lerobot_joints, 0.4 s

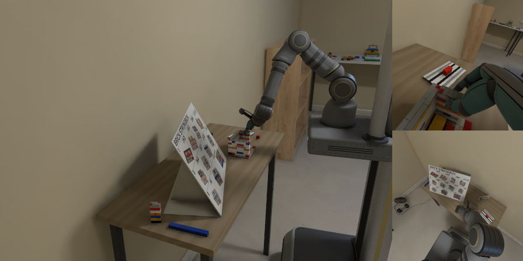R joints 5 42 31 121 94 -68 20, 454 15 77, 52 -10 -85, -15 -99 3, 5, tips 13 27 104, 14 51 105, 6 38 52. Torso joints 570. Base. Camera 225 1447 654, 29 -88 -37, -95 -30 -3
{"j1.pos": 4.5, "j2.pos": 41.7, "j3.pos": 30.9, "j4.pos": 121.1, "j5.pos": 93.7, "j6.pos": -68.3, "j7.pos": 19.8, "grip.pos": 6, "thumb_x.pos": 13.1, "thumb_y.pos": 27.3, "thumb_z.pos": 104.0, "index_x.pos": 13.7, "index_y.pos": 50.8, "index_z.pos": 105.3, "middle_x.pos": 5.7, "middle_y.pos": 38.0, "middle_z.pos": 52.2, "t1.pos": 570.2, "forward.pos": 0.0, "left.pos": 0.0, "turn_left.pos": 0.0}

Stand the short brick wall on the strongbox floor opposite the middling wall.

{"j1.pos": 4.6, "j2.pos": 41.7, "j3.pos": 30.3, "j4.pos": 121.9, "j5.pos": 91.4, "j6.pos": -67.1, "j7.pos": 19.6, "grip.pos": 0, "thumb_x.pos": 14.5, "thumb_y.pos": 37.3, "thumb_z.pos": 101.0, "index_x.pos": 15.0, "index_y.pos": 41.2, "index_z.pos": 102.1, "middle_x.pos": 5.7, "middle_y.pos": 38.1, "middle_z.pos": 52.1, "t1.pos": 570.2, "forward.pos": 0.0, "left.pos": -0.2, "turn_left.pos": 0.0}
